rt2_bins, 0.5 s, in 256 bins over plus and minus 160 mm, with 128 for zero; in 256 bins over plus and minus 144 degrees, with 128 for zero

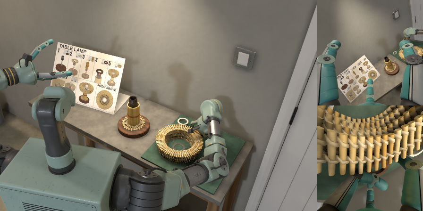R 668 -364 17, 34 6 -94, 93 16 34, 78, tips 0 28 103, 49 28 147, -49 28 147. L 430 202 463, 79 -61 -7, -61 -79 0, 142, tips 0 82 147, 71 -41 147, -71 -41 147. Base. Camera -455 -330 1034, 78 14 -61, 19 -98 3

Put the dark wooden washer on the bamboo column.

0 128 128 128 128 128 128 172 128 128 128 112 119 128 143 119 128 128 128 128 128 128 128 0 128 128 128 128 128 128 128 128 128 128 128 128
